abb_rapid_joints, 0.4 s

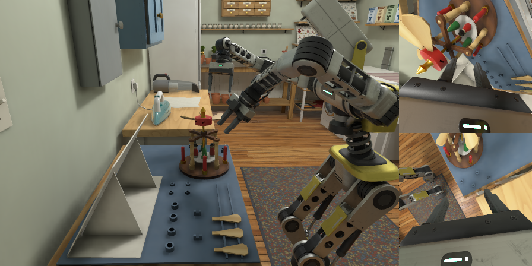R joints 96 54 -69 83 -75 101 -41, 492 -274 298, 9 33 -94, 97 -26 0, 83. L joints 123 13 -119 107 -105 59 -46, 496 6 210, 61 -6 -79, -42 82 -39, 41. Torso joints 368. Base. Camera 601 1005 562, -1 -94 -35, -100 1 0
T_ROB_R: MoveAbsJ [95.6,54.1,-68.7,82.7,-75.3,101.4,-41.1], vmax, fine, tool0;
T_ROB_R: g_MoveTo 83.0;
T_ROB_L: MoveAbsJ [123.3,13.2,-119.2,107.3,-105.0,59.2,-46.2], vmax, fine, tool0;
T_ROB_L: g_MoveTo 41.3;
Set_torso [367.9];
Set_base [0.0,0.0,0.0];

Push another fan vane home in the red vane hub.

T_ROB_R: MoveAbsJ [95.6,54.0,-68.8,82.7,-75.4,101.4,-41.0], vmax, fine, tool0;
T_ROB_L: MoveAbsJ [120.3,27.8,-127.5,116.0,-116.1,55.0,-58.2], vmax, fine, tool0;
Set_base [0.2,0.0,0.0];
